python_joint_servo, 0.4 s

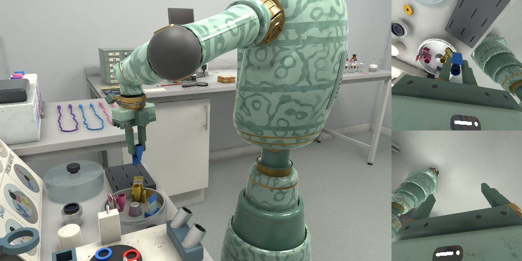R joints 84 12 85 119 52 125 6, 185 -570 290, 0 0 -100, 0 -100 0, 110. L joints 40 79 -57 123 99 -94 51, 326 370 159, -2 1 -100, -35 -94 0, 25. Torso joints 399. Base. Camera -139 1014 483, 38 -86 -33, -91 -41 1
right.servo_j([1.473, 0.203, 1.492, 2.074, 0.900, 2.183, 0.113])
right.gripper.move(0.110)
left.servo_j([0.696, 1.371, -1.003, 2.153, 1.727, -1.645, 0.898])
left.gripper.move(0.025)
torso.move(0.399)
base.move(0.000, 0.000, 0.000)

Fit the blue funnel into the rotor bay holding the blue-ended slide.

left.servo_j([0.604, 1.521, -0.992, 2.202, 1.663, -1.459, -0.108])
left.gripper.move(0.022)
